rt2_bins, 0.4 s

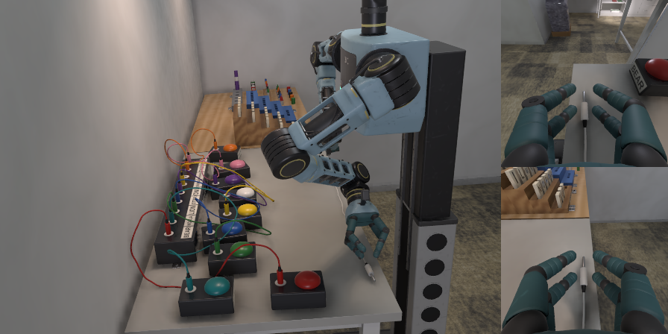R 106 -520 62, -1 -85 -53, -100 1 0, 22, tips 19 -19 131, 19 19 131, -19 19 131, -19 -19 131. L 109 232 63, 0 85 -53, 100 0 0, 23, tips 19 19 131, 19 -19 131, -19 -19 131, -19 19 131. Base. Camera 355 1197 705, 3 -92 -38, -100 0 -8

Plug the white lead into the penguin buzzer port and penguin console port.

0 130 128 108 128 128 130 204 128 128 128 128 128 128 128 128 128 128 128 128 129 128 108 128 128 132 203 128 128 128 128 128 128 128 128 128 128 128 128 128 128 128
